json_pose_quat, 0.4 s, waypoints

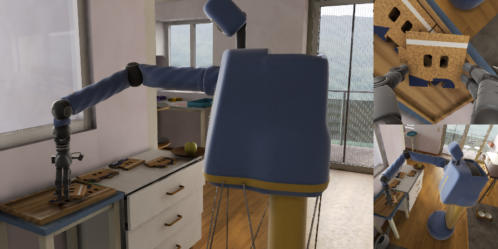R 825 4 76, 0 0 -100, -40 91 0, 124, tips 0 -75 177, 15 72 178, -15 72 178. Base. Camera -104 1417 653, 25 -95 -18, -97 -25 -1
{"arm": {"position": [0.825, 0.004, 0.076], "rotation": [0.001, 0.207, -0.978, -0.002], "gripper": 0.124, "thumb": [0.000, -0.075, 0.177], "index": [0.015, 0.072, 0.178], "middle": [-0.015, 0.072, 0.178]}, "base": [0.000, 0.000, 0.000]}

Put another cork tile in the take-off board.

{"arm": {"position": [0.863, 0.094, 0.065], "rotation": [-0.002, -0.089, -0.996, -0.003], "gripper": 0.110, "thumb": [0.000, -0.057, 0.178], "index": [0.015, 0.059, 0.180], "middle": [-0.015, 0.058, 0.179]}}
